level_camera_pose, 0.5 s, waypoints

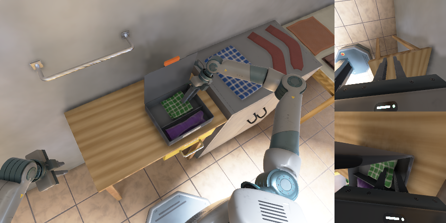R 194 1027 606, -41 87 -27, 73 49 47, 26. L -332 912 200, 9 96 25, -50 -18 85, 24. Base. Camera 1054, 8 89 46, 100 -9 0
R548757401459587473573549547026 L417728300509596525450482585024 B500500500

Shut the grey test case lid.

R551750402461589475574546549026
